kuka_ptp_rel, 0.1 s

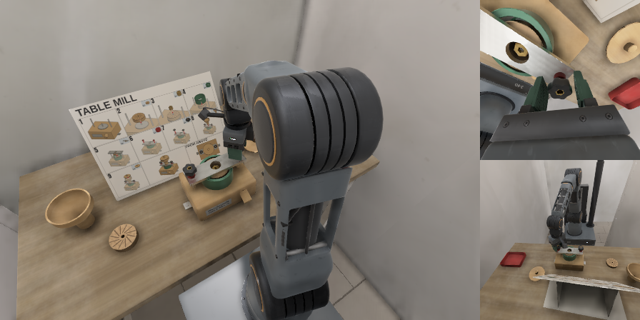R joints 16 6 118 0 56 -62, 413 -102 164, 1 0 -100, 72 -69 1, 45. Torso joints 488. Base. Camera 7 127 662, 56 -33 -76, -51 -86 0

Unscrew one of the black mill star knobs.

PTP_REL {A1 0.00, A2 -0.06, A3 -0.02, A4 -0.06, A5 0.08, A6 12.36}
